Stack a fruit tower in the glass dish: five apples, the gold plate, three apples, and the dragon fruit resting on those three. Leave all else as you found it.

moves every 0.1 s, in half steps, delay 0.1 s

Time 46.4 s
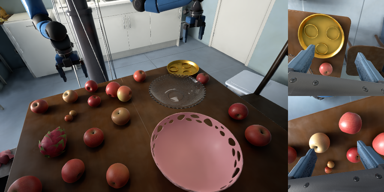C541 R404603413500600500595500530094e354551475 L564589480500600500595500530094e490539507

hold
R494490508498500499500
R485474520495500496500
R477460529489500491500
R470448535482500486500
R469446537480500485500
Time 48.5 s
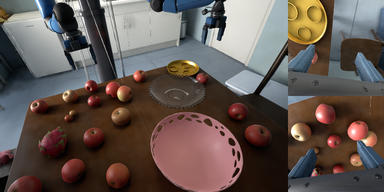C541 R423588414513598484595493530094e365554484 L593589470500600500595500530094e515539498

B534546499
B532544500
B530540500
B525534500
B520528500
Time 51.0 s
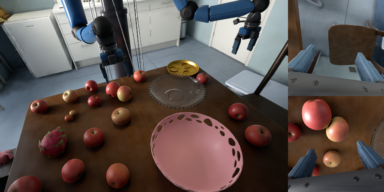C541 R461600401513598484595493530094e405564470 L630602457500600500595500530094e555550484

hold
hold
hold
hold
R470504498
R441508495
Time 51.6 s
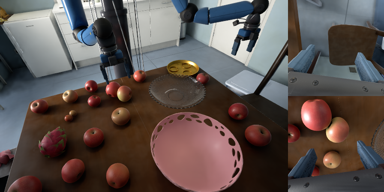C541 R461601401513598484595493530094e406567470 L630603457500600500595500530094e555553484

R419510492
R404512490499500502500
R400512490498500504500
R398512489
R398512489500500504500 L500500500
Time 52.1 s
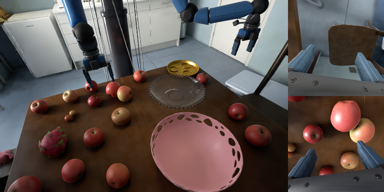C541 R438604398512598484595493530094e402566480 L630603457500600500595500530094e555553484

R398512489
R398512489500502504500
R397512487
R397512487498500504500
R396514489498500506500
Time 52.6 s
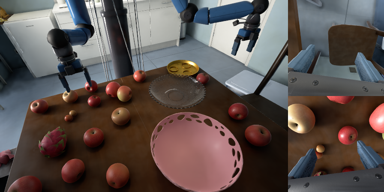C541 R410607396510598484595495530094e407566483 L630603457500600500595500530094e555553484

R396514489
R396512489500500504500
R396512489
R394512488500500504500
R397512487
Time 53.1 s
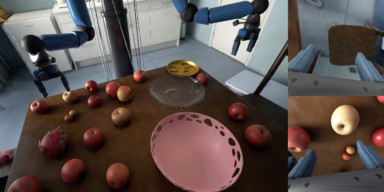C541 R381611393508598483595497530094e409567475 L630603457500600500595500530094e555553484

R401512488500502504500
R415508490
R436506492
R465504496
hold
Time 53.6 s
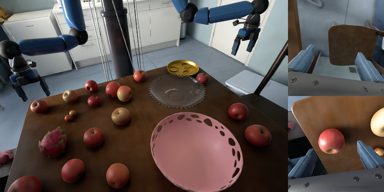C541 R357614390506598483596499529094e402567463 L630603457500600500595500530094e555553484

R498498499
hold
hold
hold
R502524496500500500495
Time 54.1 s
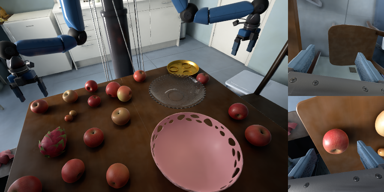C541 R356614390505598484596500529094e401567462 L630603457500600500595500530094e555553484

R503546493
R502554490
R502550490
R503540493499500502495
R502526494
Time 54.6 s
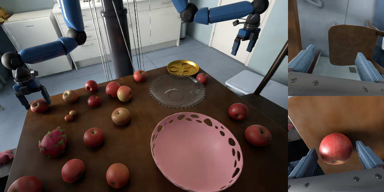C541 R356626388505599484596500529085e401566462 L630603457500600500595500530094e555553484

R501512498500500500495
hold
R499500502500500500495
hold
R500500500500500500495
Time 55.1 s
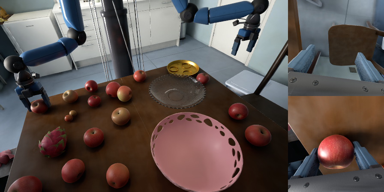C541 R357629387505598483596500529075e401566461 L630603457500600500595500530094e555553484

hold
R500496500500500500495
R504474502
R511448500500500500505
R535434500
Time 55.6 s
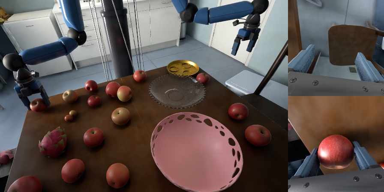C541 R357625387505599483596500529074e401567462 L630603456500600500595500530094e555553484

R556432500497498501500
R541456500
hold
R500500500501500498500
hold
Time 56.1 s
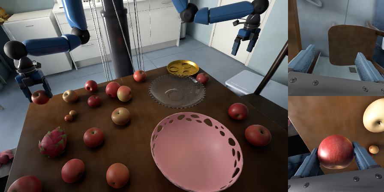C541 R366614388504598482595501530074e404567465 L630603457500600500595500530094e555553484

R504500500
R535496500
R568494498
R590492497497500501500
R601492497496498500500
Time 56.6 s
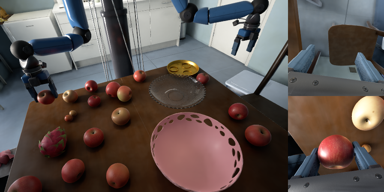C541 R376613387504598483595501530074e406567468 L630603457500600500595500530094e555553484

R605494499496498500500
R606494497496498500500
R604494496496498500500
R606492497496498500500
R605492499496498500500
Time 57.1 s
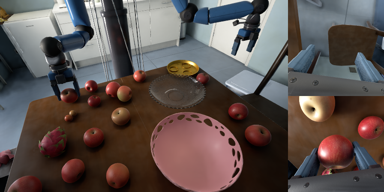C541 R405612386502598479595504531074e407567477 L630603457500600500595500530094e555553484

R606492497496498500500
R606492495496498500500
R606492495496498500500
R606494497496496500500
R606492497495496502500
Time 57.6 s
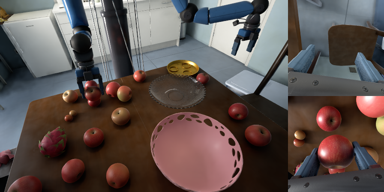C541 R434610385501597474594508533074e404567474 L630603457500600500595500530094e555553484

R606492495495498502500
R606492495496498500500
R604492496496498500500
R604492496496498500500
R606492497496498500500
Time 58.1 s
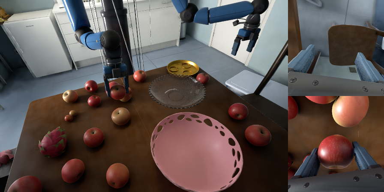C541 R464609384500595470593511534074e411567463 L630603457500600500595500530094e555553484

R606492497496498500500
R606492497496498500500
R604492496496498500500
R606494497496498500500
R605496499496498500500
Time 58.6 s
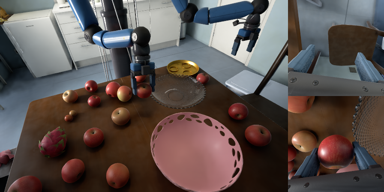C541 R493607383499594466593514535074e428563452 L630603457500600500595500530094e555553484

R602506500496498500500
R599518503496498500500
R591538506496498500500
R575556508496498500500
R547562511
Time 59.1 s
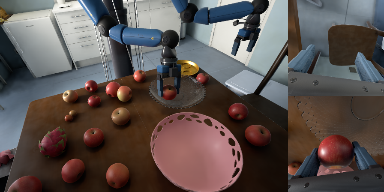C541 R521614383498592462592517536074e450552445 L630603457500600500595500530094e555553484

R524558510
R508542508
R500524504
R498512504
hold
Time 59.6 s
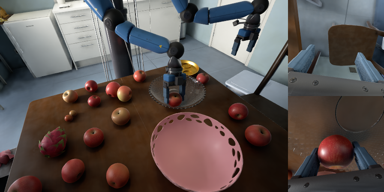C541 R526625385498592461592517536074e459545442 L630603457500600500595500530094e555553484

hold
hold
R498504499500500500520
hold
hold
hold
